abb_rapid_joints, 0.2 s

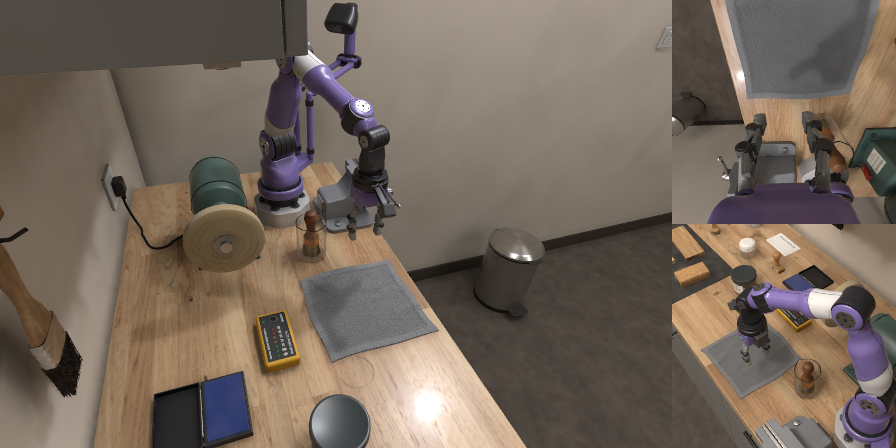R joints 23 15 102 0 64 21, 290 -121 122, -2 0 -100, -69 -72 1, 45. Camera 518 -733 618, -35 72 -59, 89 45 2
MoveAbsJ [22.6,15.3,102.1,0.3,63.5,21.0], vmax, fine, tool0;
g_MoveTo 44.7;

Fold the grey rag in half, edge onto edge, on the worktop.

MoveAbsJ [20.2,27.4,90.9,-0.1,62.1,23.6], vmax, fine, tool0;
g_MoveTo 34.7;
